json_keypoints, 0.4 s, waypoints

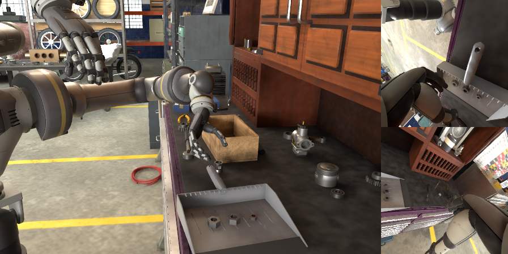R 425 78 373, 0 0 -100, 100 0 0, 81, tips 13 -10 103, 18 89 104, 3 90 105, -11 90 102, -24 88 86. L 486 401 140, 86 -12 -49, 42 71 56, 43, tips 13 -11 104, 18 -67 105, 4 -67 105, -10 -68 102, -23 -69 92. Camera 927 -253 467, -59 74 -32, 78 63 0
{"right": {"points": [424.7, 77.4, 492.8, 374.4, 77.6, 372.8, 475.0, 77.5, 372.9], "thumb": [12.5, -10.3, 103.3], "index": [17.8, 89.0, 104.3], "middle": [3.3, 89.6, 105.3], "ring": [-10.6, 89.9, 102.2], "little": [-23.7, 87.8, 85.8]}, "left": {"points": [382.5, 414.9, 199.2, 499.3, 423.0, 158.0, 472.8, 378.0, 122.5], "thumb": [12.7, -11.4, 104.3], "index": [17.6, -67.1, 105.4], "middle": [3.5, -67.2, 105.0], "ring": [-10.4, -68.0, 102.2], "little": [-23.2, -69.4, 91.8]}}

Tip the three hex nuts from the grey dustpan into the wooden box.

{"right": {"points": [424.7, 77.3, 492.8, 374.5, 77.5, 372.8, 475.1, 77.3, 372.8]}, "left": {"points": [382.2, 438.2, 142.9, 501.3, 420.1, 112.9, 468.7, 383.7, 72.5], "thumb": [12.2, -11.4, 104.0], "index": [17.6, -67.7, 105.4], "middle": [3.5, -67.4, 104.8], "ring": [-10.4, -67.8, 102.2], "little": [-23.3, -69.7, 91.9]}}
